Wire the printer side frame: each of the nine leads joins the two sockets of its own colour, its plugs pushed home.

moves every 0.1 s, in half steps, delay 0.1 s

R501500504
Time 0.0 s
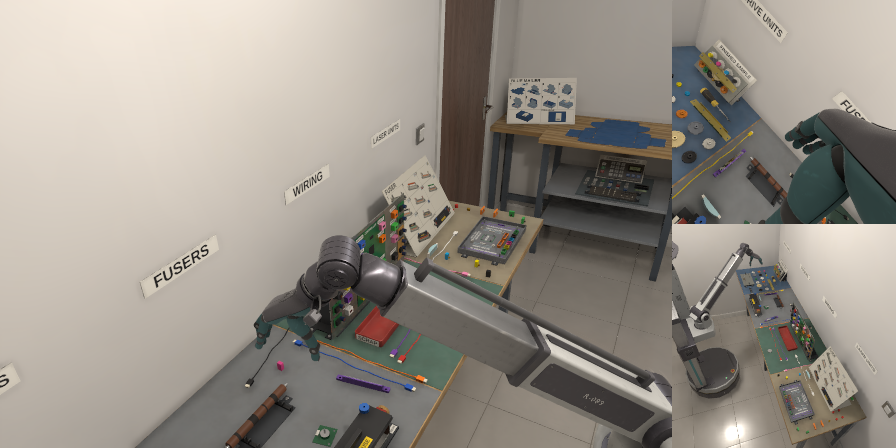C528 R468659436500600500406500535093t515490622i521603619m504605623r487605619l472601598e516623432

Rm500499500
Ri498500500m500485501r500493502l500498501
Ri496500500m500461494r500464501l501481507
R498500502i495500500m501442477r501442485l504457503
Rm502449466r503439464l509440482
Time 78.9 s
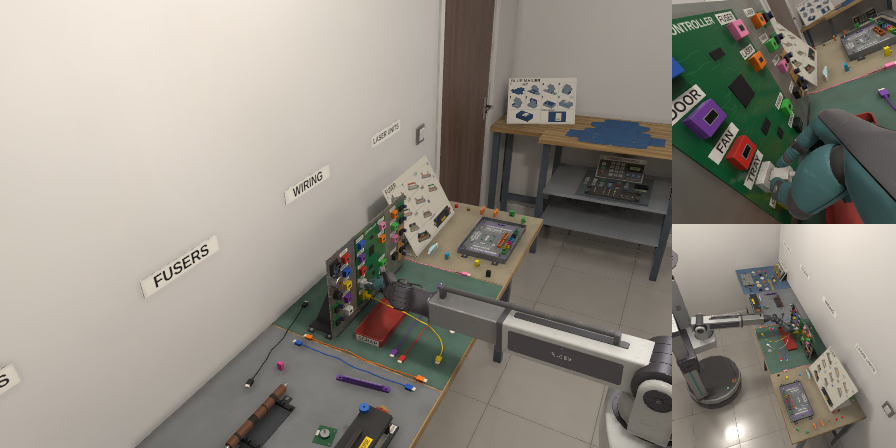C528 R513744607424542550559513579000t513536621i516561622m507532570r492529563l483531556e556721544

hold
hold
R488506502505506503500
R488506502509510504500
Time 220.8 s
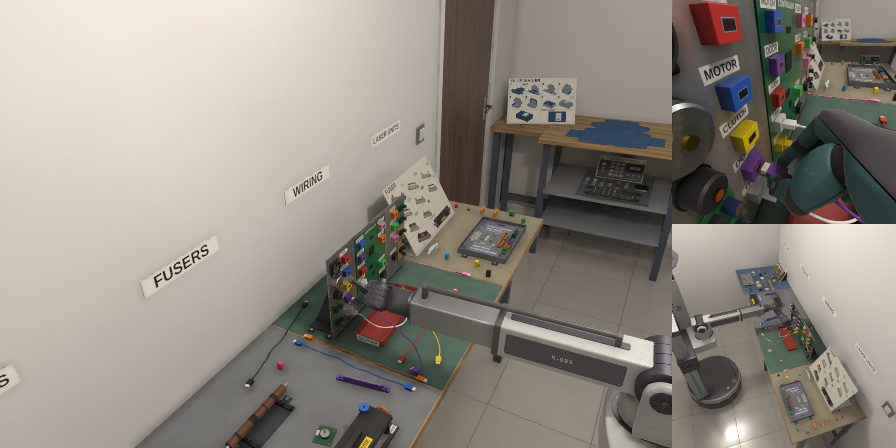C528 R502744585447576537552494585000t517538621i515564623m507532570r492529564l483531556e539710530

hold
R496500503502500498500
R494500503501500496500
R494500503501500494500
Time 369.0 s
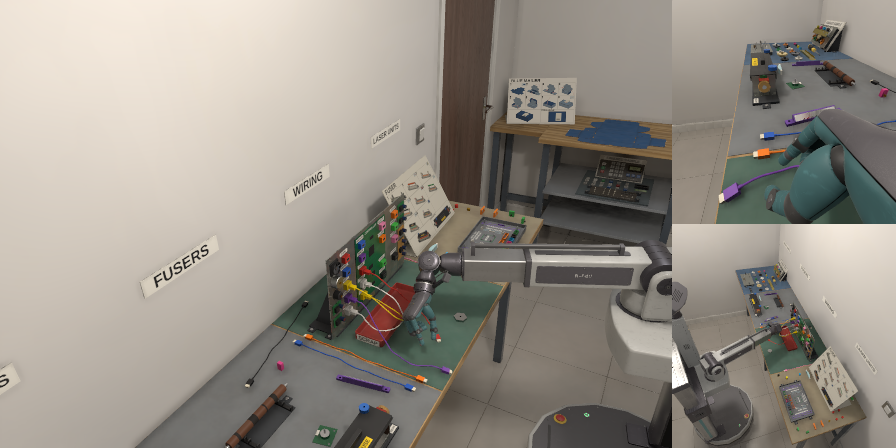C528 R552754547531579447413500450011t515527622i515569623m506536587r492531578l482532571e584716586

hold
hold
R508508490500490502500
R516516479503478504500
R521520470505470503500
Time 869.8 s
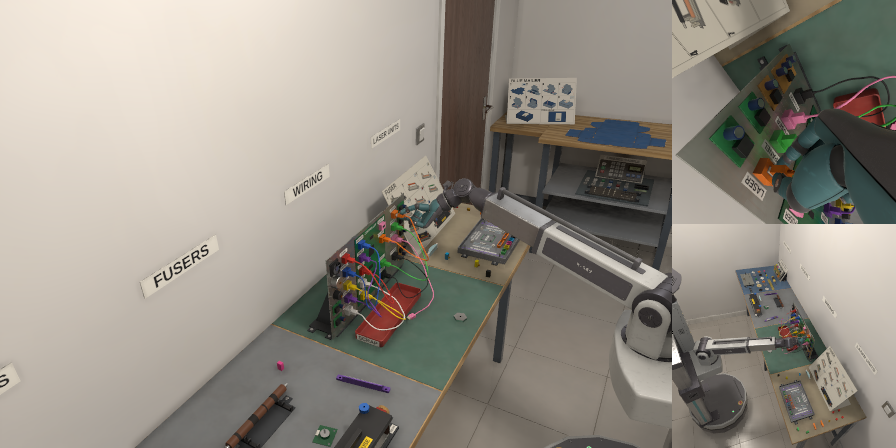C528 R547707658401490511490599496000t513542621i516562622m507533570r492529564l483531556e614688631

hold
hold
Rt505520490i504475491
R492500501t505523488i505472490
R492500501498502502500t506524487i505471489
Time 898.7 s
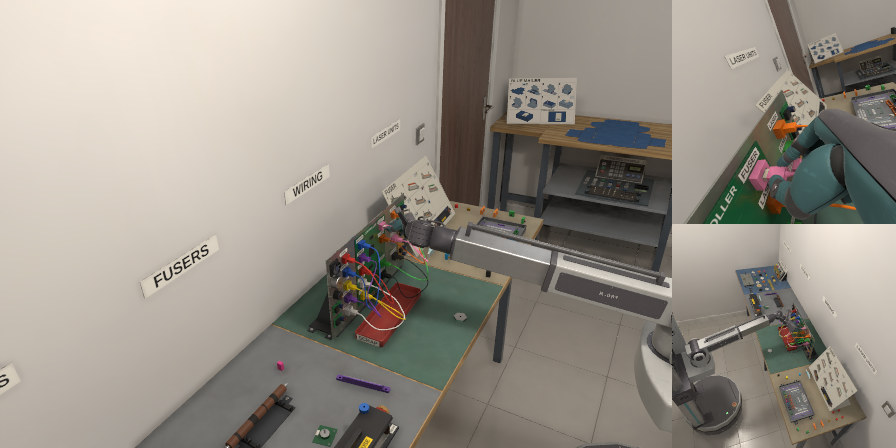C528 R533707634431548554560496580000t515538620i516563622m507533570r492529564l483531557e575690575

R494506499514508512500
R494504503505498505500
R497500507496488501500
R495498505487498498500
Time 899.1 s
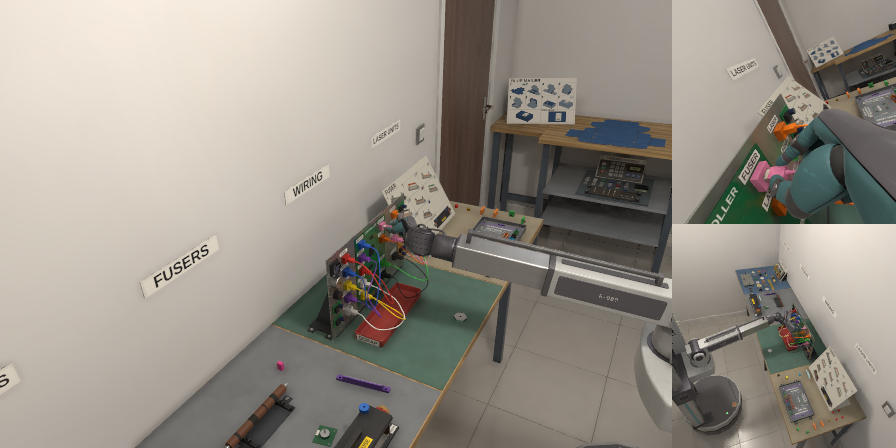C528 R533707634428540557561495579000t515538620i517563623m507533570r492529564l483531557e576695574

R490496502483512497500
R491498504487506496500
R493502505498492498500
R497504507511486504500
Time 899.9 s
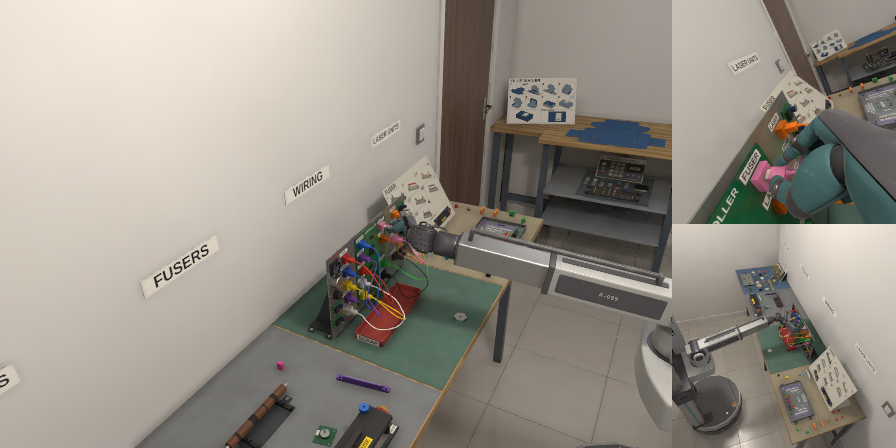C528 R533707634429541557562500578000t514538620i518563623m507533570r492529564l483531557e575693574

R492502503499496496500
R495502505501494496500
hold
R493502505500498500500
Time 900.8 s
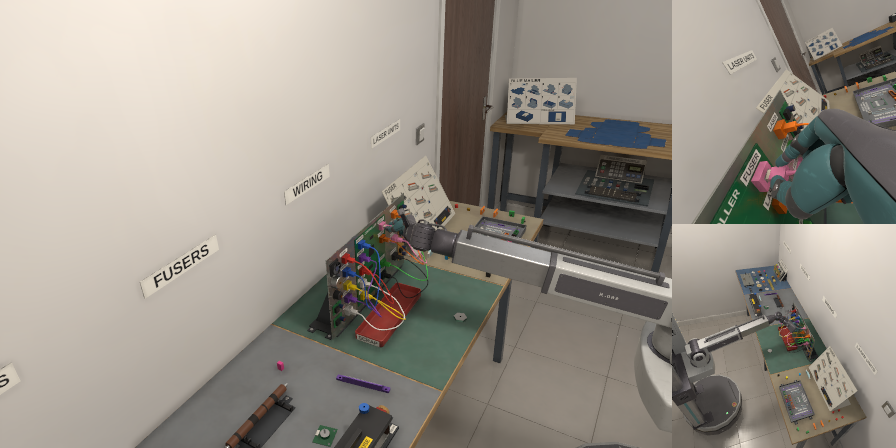C528 R533706634428542556562500579000t514538620i518563623m507533570r492529564l483531557e576692575

R490506502496510513500
R493504505496498509500
R494504509494488503500
R491502508487498498500
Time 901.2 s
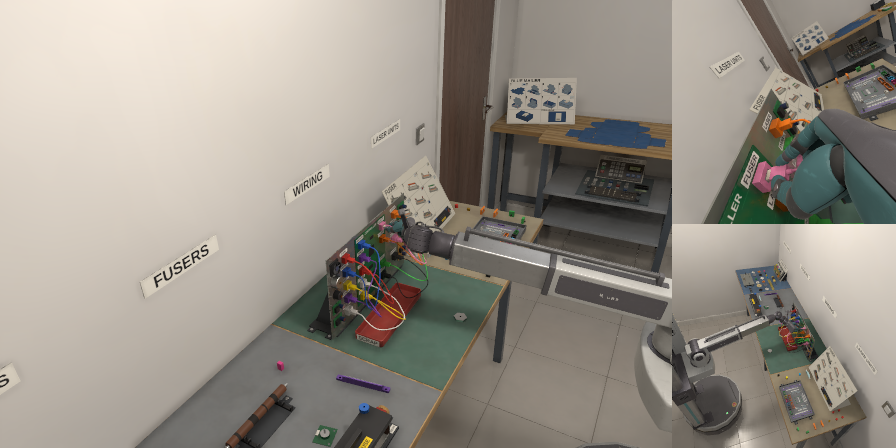C528 R533707635427536557564509576000t513539620i518563623m507533570r492529564l483531557e576693575

R489500504481512495500
R489500504487506496500
R491502506500492498500
R493506507511486502500
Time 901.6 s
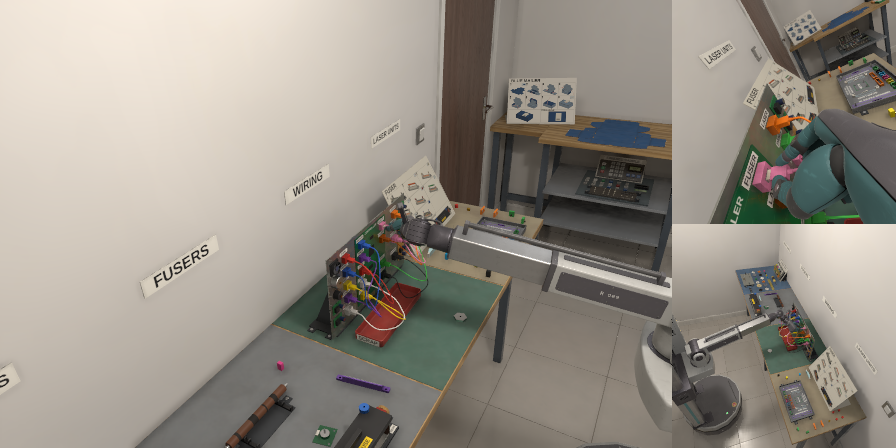C528 R533706635429543556567514573000t512539620i518563623m507533570r492529564l483531557e573689576

R493508505515488505500
R489506504505502505500
R486504502492514501500
R488502502492508499500
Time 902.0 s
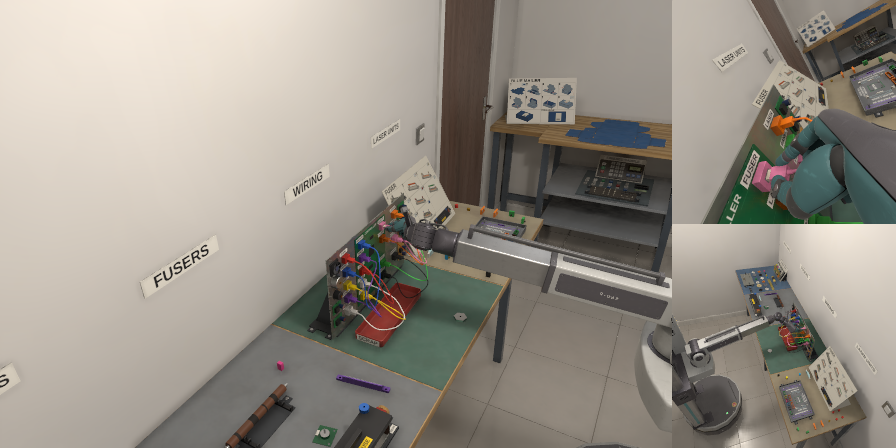C528 R533707635427538556564512576000t513539620i518563623m507533570r492529564l483531557e574691575

R491502506499496496500
R493502505501492496500
hold
hold
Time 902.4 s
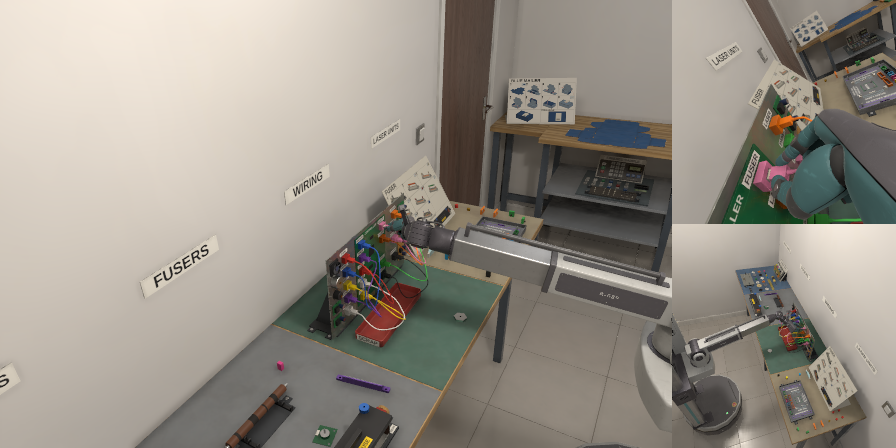C528 R532707635427540555564512576000t513539620i518563623m507533570r492529564l483531557e575690576

R490504502505506505500
R488506500507510507500
R491504504503500506500
R491502508496490501500
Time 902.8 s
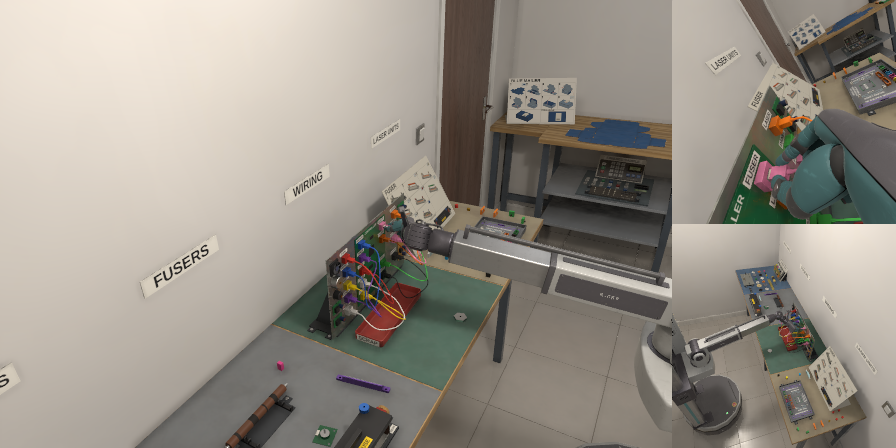C528 R532707635428537559567511574000t513539620i518563623m507533570r492529564l483531557e573692574

R491502506487500496500
R489500504483512495500
R489500504489504498500
R491502506500492500500
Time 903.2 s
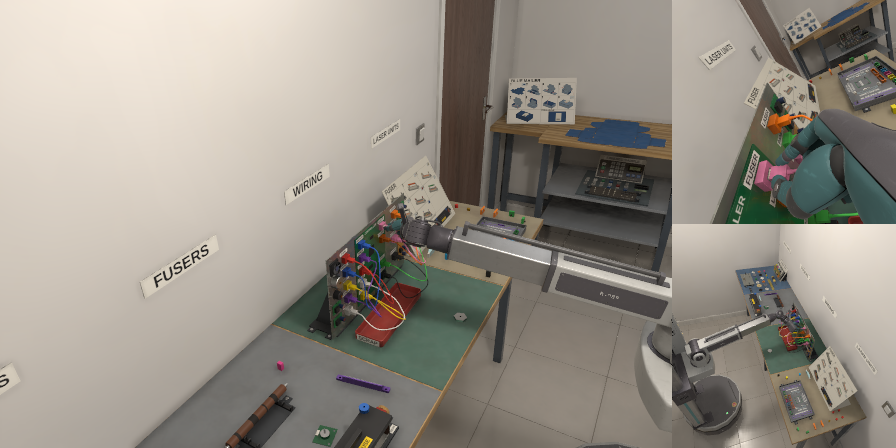C528 R532706635430542557568517571000t513539620i518564623m507533570r492529564l483531557e572688576

R495506505509486503500
R495508505513488506500
R492506501505502505500
R488502500492514501500
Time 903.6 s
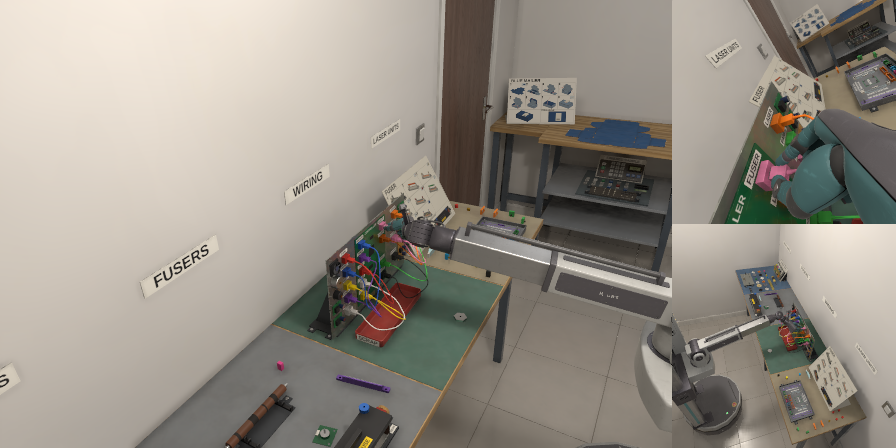C528 R532707635425537555563514577000t513539620i518563623m507533570r492529564l483531557e575691576

R490500502493508497500
R492502503499496496500
R492502503502492498500
R492502503
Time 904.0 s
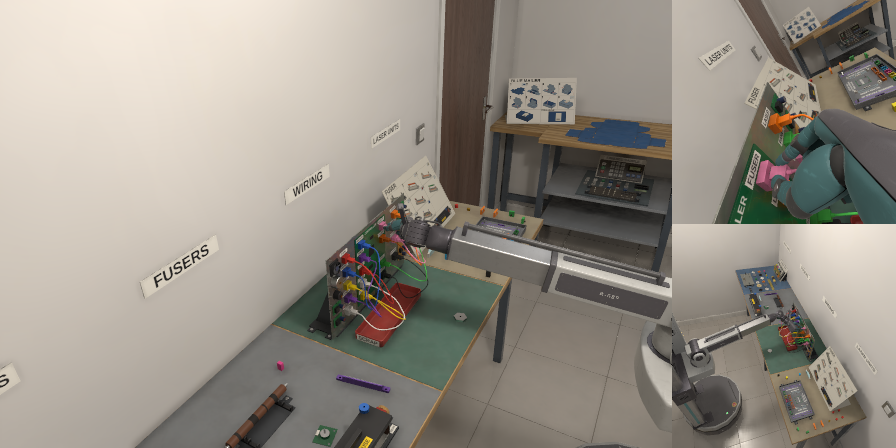C528 R532707635428539557566515573000t513539620i518563623m507533570r492529564l483531557e573690576

hold
hold
R491502504497500496500
R491502504497498492500
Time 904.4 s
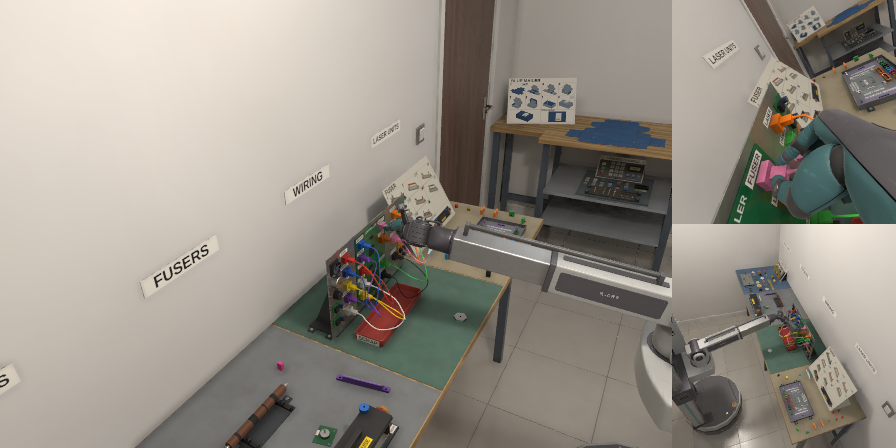C528 R531707635427540556565515574000t513539620i518563623m507533570r492529564l483531557e573690576

R491502506499492496500
R491504508502488502500
R491504506503492504500
R490504502503500504500
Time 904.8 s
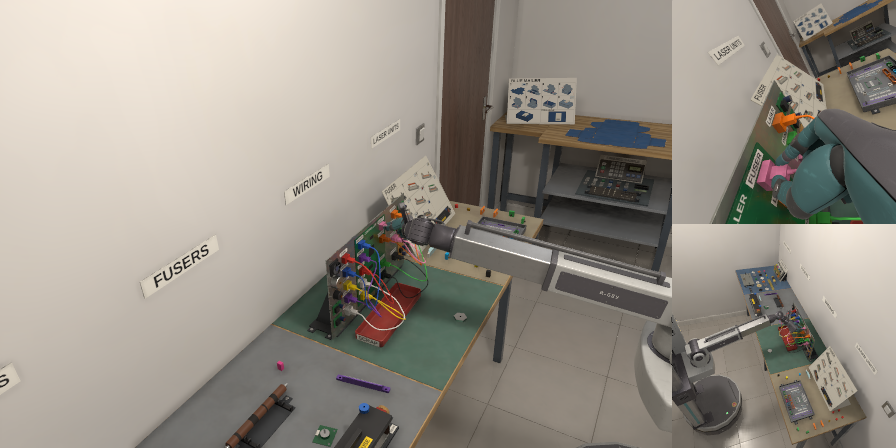C528 R531707636425541552561514578000t513539620i518563623m507533570r492529564l483531557e575689577

R490504502500504502500
hold
hold
R488504502497502496500
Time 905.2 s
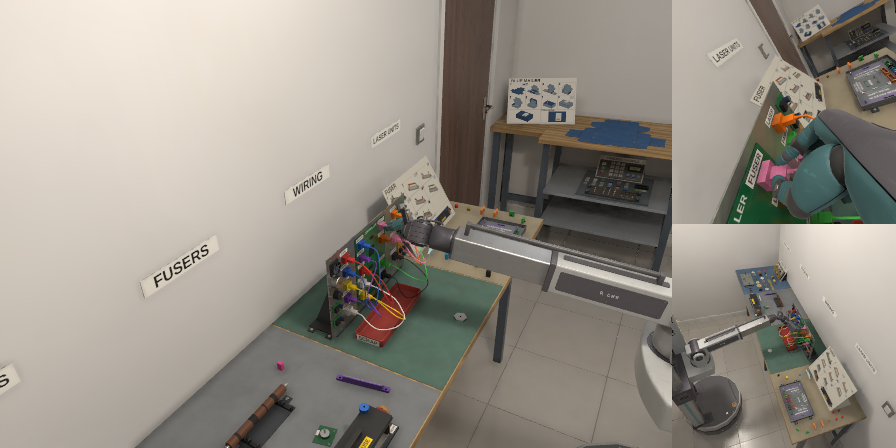C528 R531707635426540554563514576000t513539620i518564623m507533570r492529564l483531557e575690577

R488502502497504494500
R489504504497496496500
R491504506500488502500
R491506506503492504500
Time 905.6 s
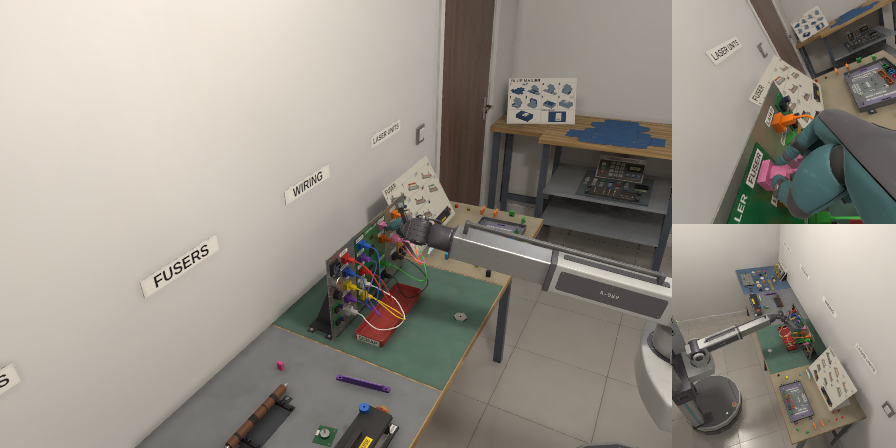C528 R531707636425541552562514577000t513539620i518564623m507533570r492529564l483531557e575689577

R489506504503502504500
hold
hold
hold
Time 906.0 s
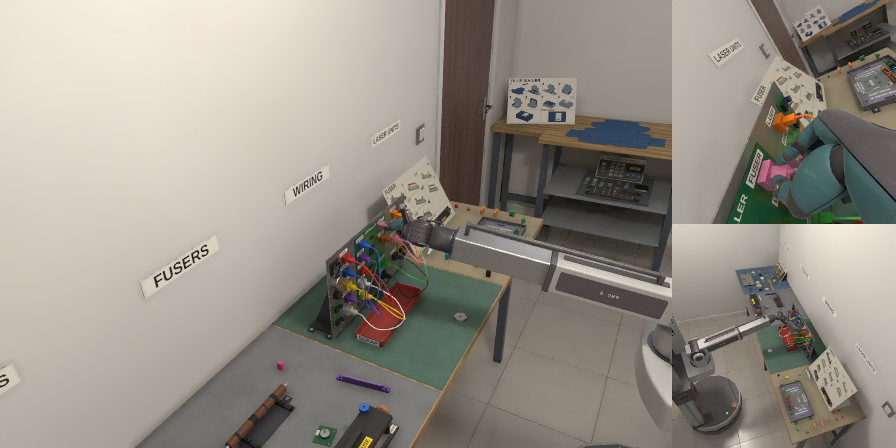C528 R531707636425539554563514577000t513539620i518564623m507533570r492529564l483531557e575690577

R494504501t504510496i501482495
R498502500t503507498i500485496
R498502500t503505499i500488497
R500502500t502504499i500490498
Rt502503499i500491498m500500501l501500501
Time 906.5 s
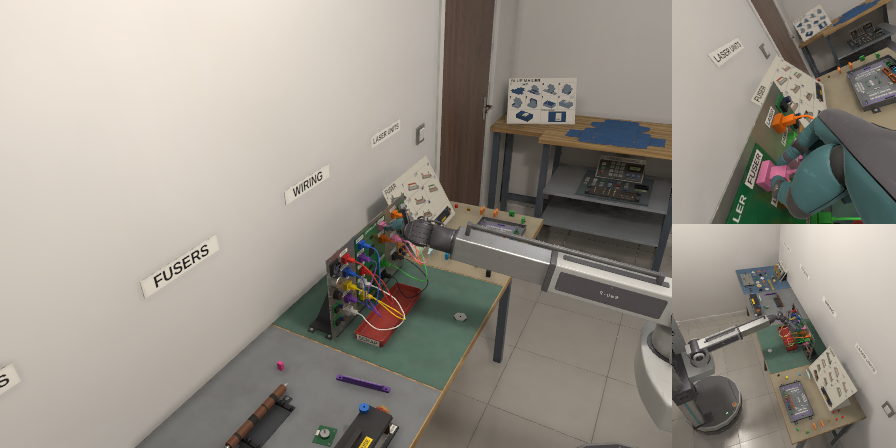C528 R532707635425539553562514577000t513538620i516564623m507533570r492529564l483531557e575690577

R498502498t502503499i500492498m500500503r499501500l501500502
Rt502502500i500493499m500500504r499501502l501500504
Ri501494499m500501505r499501502
Rt502502500m500501504r500500502l501500504
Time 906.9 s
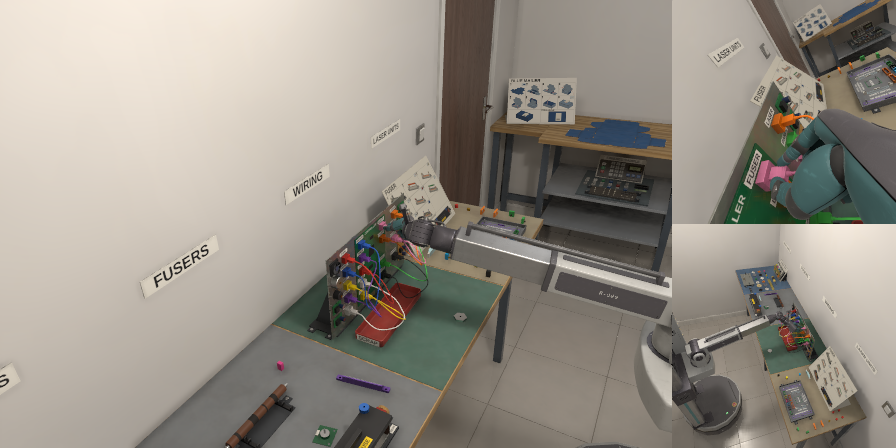C528 R532707635425539553562514577000t514536621i516563622m507532573r492529566l483531559e576690577

Rm500501504r500500502l501501504
Rt502504499i501493499m500500503r500500502
R498500500t502510496i502486496
Rt502513495i502483496m500500499r500500499
Rt502508497i501488497m500501501r499500500l501500502
Rt501497500i500498500m499502506r499501503l500500502
Rt501491501i499505501m499503508l500500506
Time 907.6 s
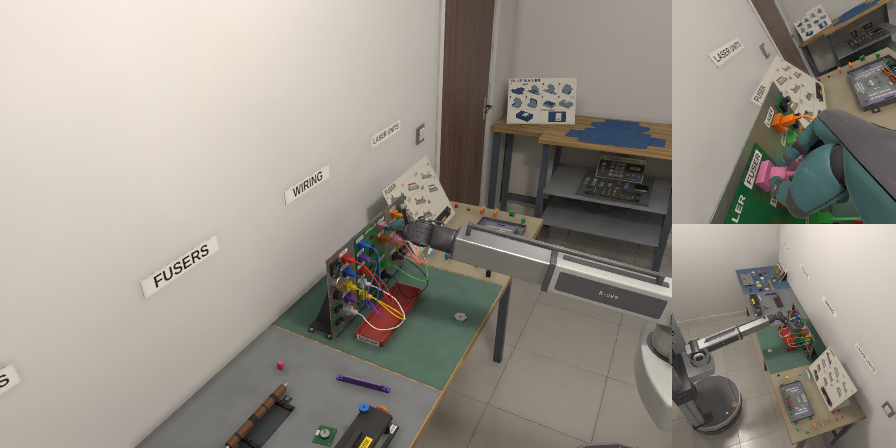C528 R532707635425539553562514577000t514537621i516563622m507534578r492530571l483531563e576690577

Rt501490501i499506501m499502507r500501503
Rt500492501i499506501m500501504r500501503
Rt500496500i499503500r500501503
Rt500499500i500501500l500501502
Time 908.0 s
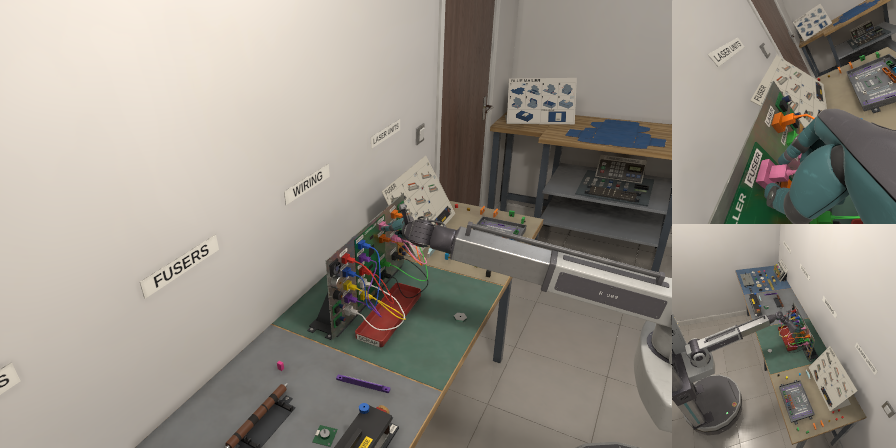C528 R532707635425539553562514577010t515527622i515569623m506536586r491531576l482531567e576690576

Ri500499500r500500502l500501502
R502500502l500501502
R506500501l500501502
R514502498505494495500
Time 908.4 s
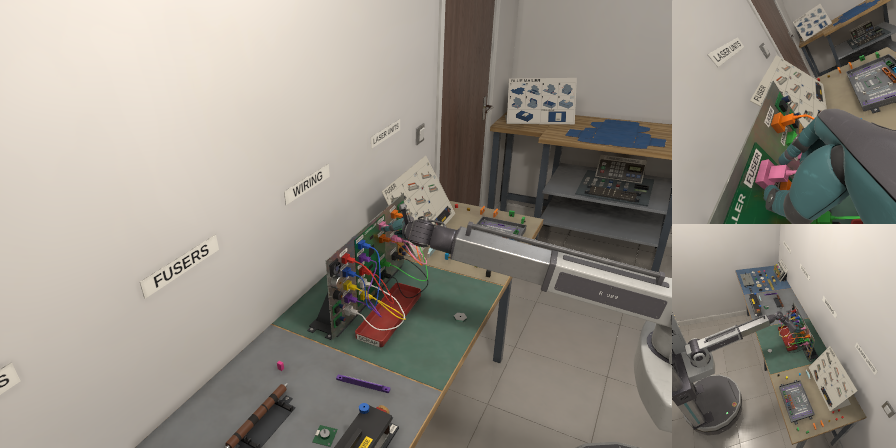C528 R532707635425539553562514577011t515526622i515569623m506536586r491532578l482532570e576690576

R519502491512488488500
R522504488514486485500
R522504488512486488500
R515502493507492493500
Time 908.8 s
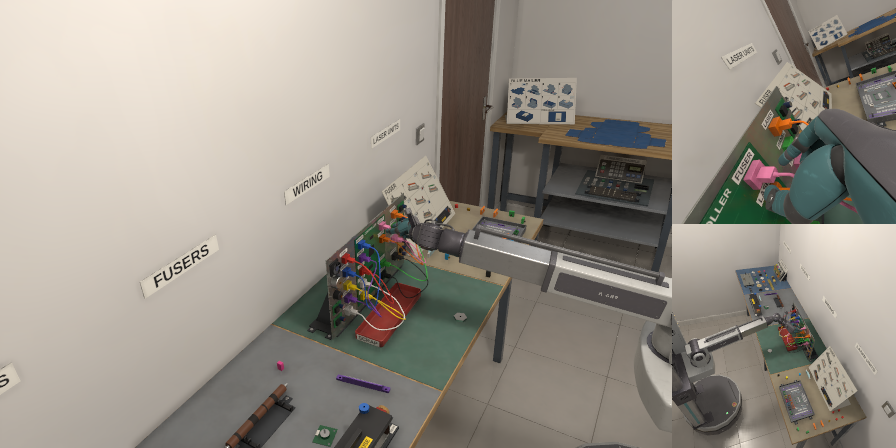C528 R536707633424542550556503583011t515526622i515568623m506536586r491531578l482532570e582692575

hold
hold
R498502500500502500500
R498502500t500502500i500497500
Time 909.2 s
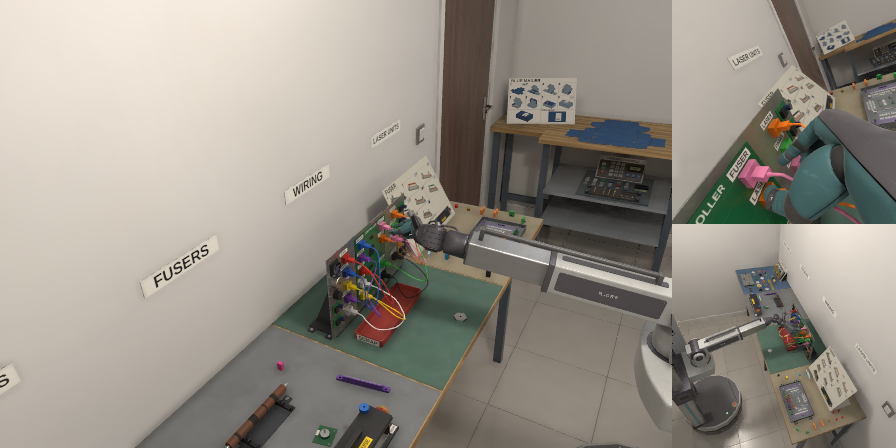C528 R537707632424542549554500584011t515526622i515568623m506536586r491532578l482532570e585693574

R498502500500502500500t500505500i501494499
Rt500505500i501494499
Rt500505500i500497500
Rt500504500i500501500
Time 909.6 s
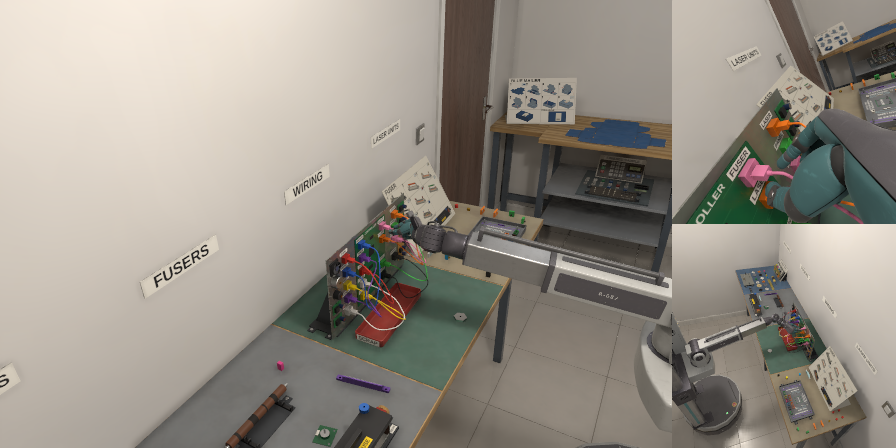C528 R537708632424542550555500583003t515531622i516562622m506536586r491532578l482532570e584693573

Rt500504500
Rt500504500i500500501
Rt500504500i500501500
Rt500504500
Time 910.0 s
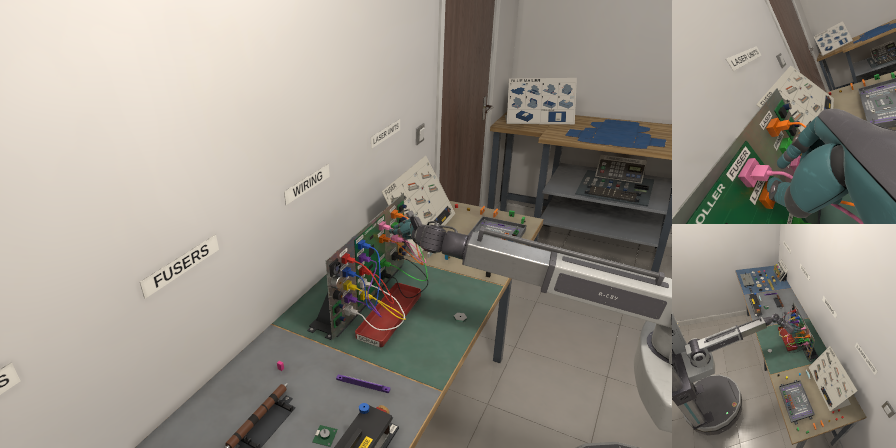C528 R537708632425542550555500583000t515536622i516564622m506536586r491531578l482532570e584693573

Rt500504500i500498500
Rt500504500i501496499
Rt500504500i501495499
Rt499505500
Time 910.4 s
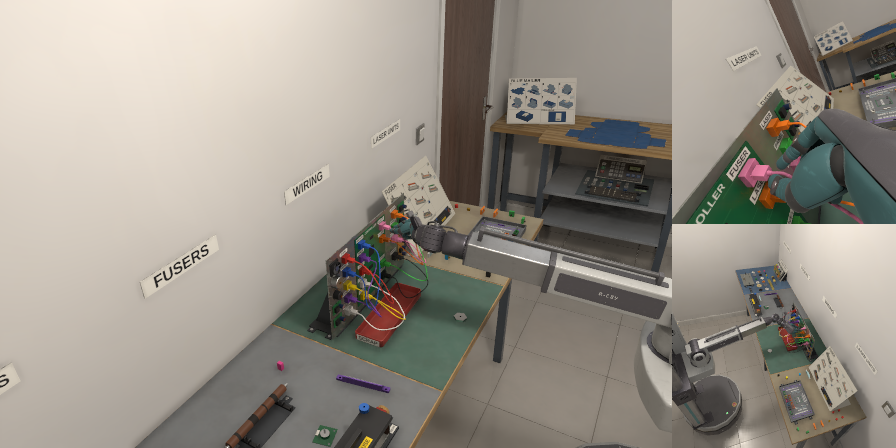C528 R537708632424542550555500583000t516539622i517560622m506536587r491532578l482532570e584693573

Ri499504501
hold
Ri499503501
Ri500497500
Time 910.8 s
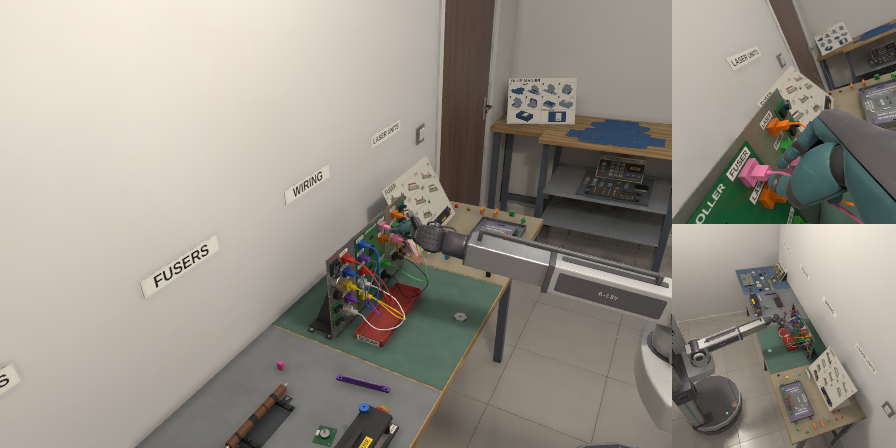C528 R537708632424542550555500583000t515540623i516564622m506537587r491531578l482532570e584693573

Ri501496499
Ri501495499
hold
Ri499504501
Rt500505499
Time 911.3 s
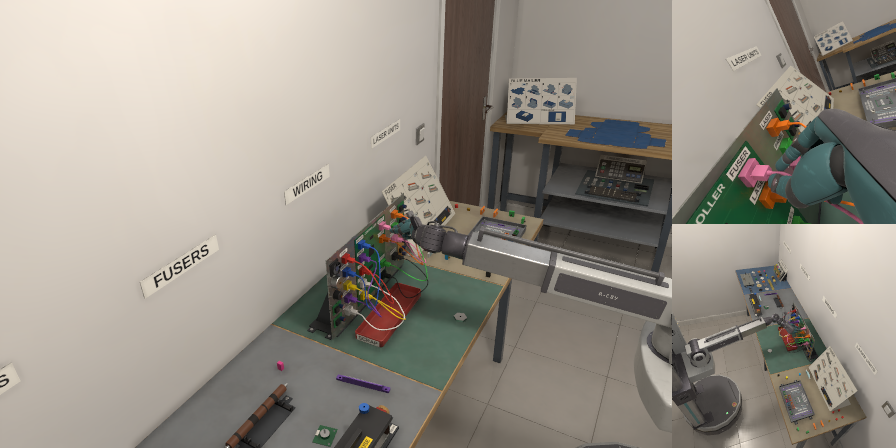C528 R537708632424542550555500583000t515540623i517559621m506537587r491532578l482532570e584693573

Rt499508499i499503501
Ri500497499
hold
Rt499507498
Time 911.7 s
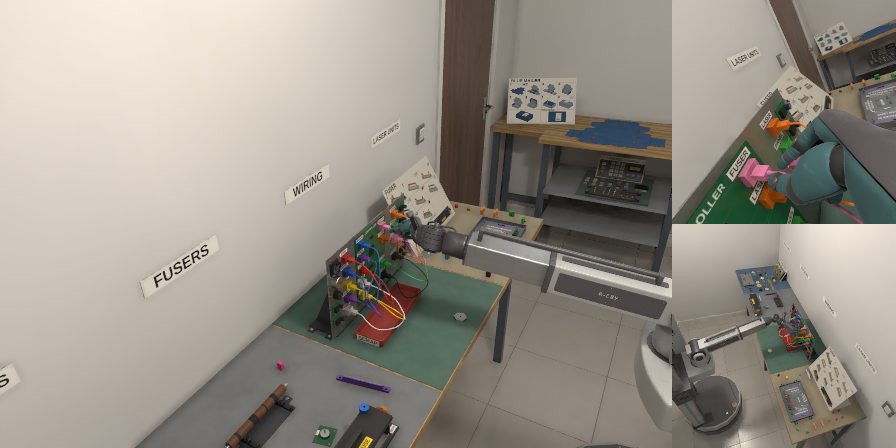C528 R537708632424542550555500583000t516541624i516562622m506538587r491531578l482532570e584693573

Ri499504501
Ri499506501
Ri499504501
Ri500501500
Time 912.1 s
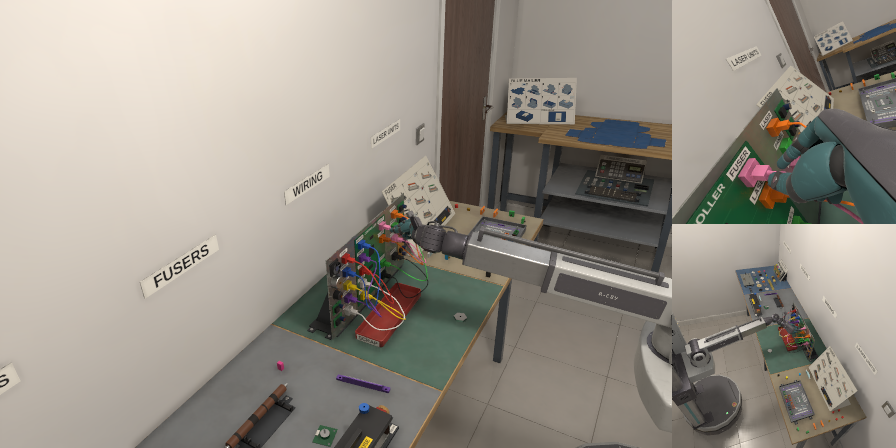C528 R537708632424542550555500583000t516542624i515565622m506538587r491531578l482532570e584693573

hold
Ri500498500
Ri500501500
Ri500500501
Ri500498500
Ri501495499
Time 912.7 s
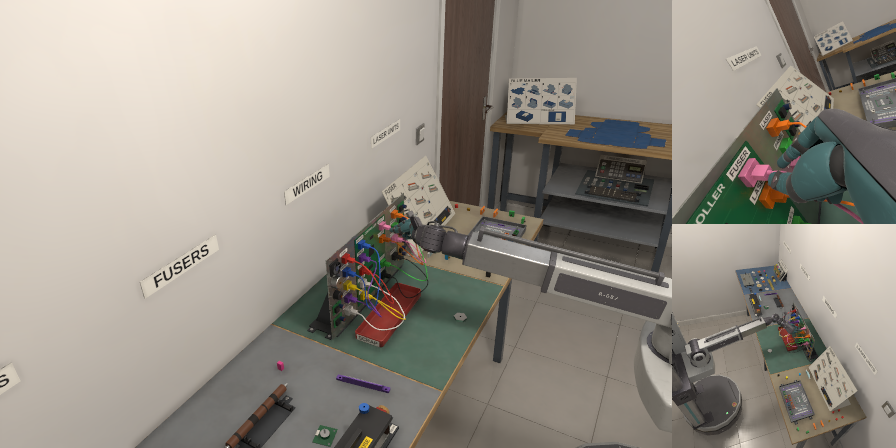C528 R537708632424542550555500583000t516542624i516563622m506538587r491532578l482532570e584693573

R498500502i501495499
R495500505
R493500507t499504498i499503501
R491500508i499504501
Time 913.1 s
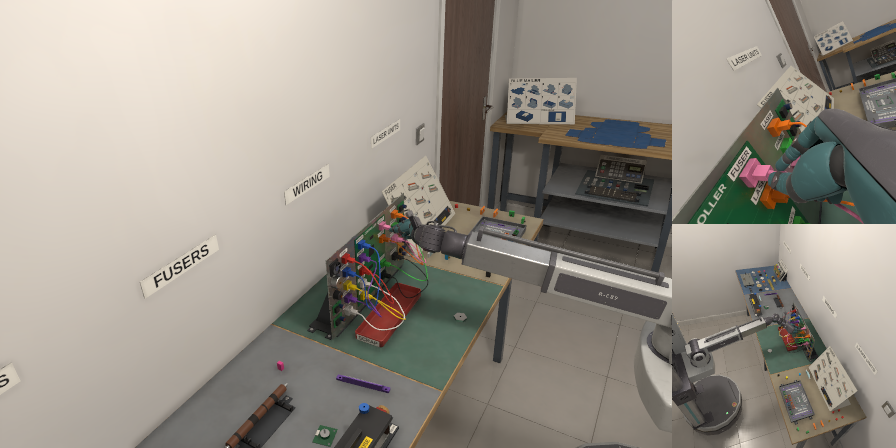C528 R536708632424542550555500583000t516542624i516560622m506538587r491532578l482532570e583693574

R491500508498500500500
R494500509494494503500t499503498i501498499
R496500509491490508500i501496499
R494500509491492506500t499502499i500499500
